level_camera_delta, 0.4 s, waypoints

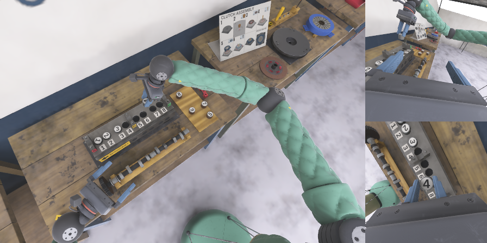R -104 739 418, -35 93 -13, -35 0 94, 34. L -167 708 91, 63 7 77, 78 -3 -63, 110. Base. Camera 983, 7 91 40, 100 -8 0

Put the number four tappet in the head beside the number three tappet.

R416518450500471500492 L500500500 B500500500
